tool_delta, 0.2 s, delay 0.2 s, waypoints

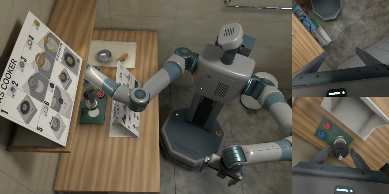R -292 1285 838, 0 100 0, 45 0 -89, 85. L 361 1158 327, 0 100 0, 89 0 -45, 128. Base. Camera 1505, 3 84 54, 100 -4 0

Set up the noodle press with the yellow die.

R513496495500500462500 L500500500500500500500 B500500500
